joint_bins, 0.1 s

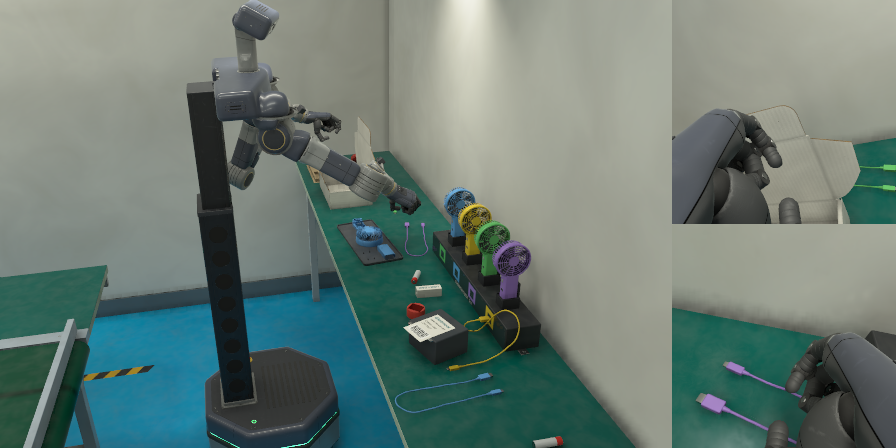R joints 14 60 -102 76 18 -55 113, 548 50 98, 9 38 -92, 97 -25 0, 16, tips 18 25 106, 17 68 108, 6 44 75, -10 40 66, -22 39 60. L joints -27 -21 81 137 54 -75 -4, 352 350 305, 44 -16 -88, -86 -34 -37, 17, tips 17 -25 106, 17 -70 108, 6 -44 74, -10 -40 66, -22 -39 59. Torso joints 693. Base. Camera -78 -1961 1051, 16 89 -43, 98 -20 -4

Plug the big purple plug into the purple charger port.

122 124 129 117 126 134 129 43 128 128 128 128 128 128 128 128 128 128 128 128 128 128 128 128 128 128 128 128 128 128 46 128 128 128 128 128 128 128 128 128 128 128 128 128 128 128 128 128 128 128
